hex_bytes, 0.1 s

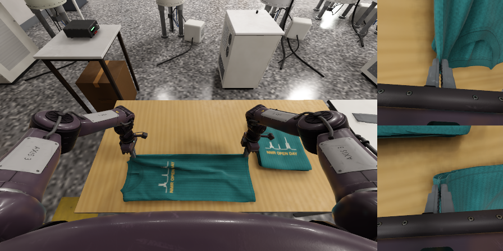R 320 774 352, -1 97 -26, 0 -26 -97, 3. L -307 777 347, 0 96 -26, 1 -26 -96, 3. Base. Head 0 54. Camera 830, 0 82 58, 100 0 0

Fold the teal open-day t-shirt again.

8007A683980E7FF802FFF7FA7A883980F7F67FCFFF800800800800800
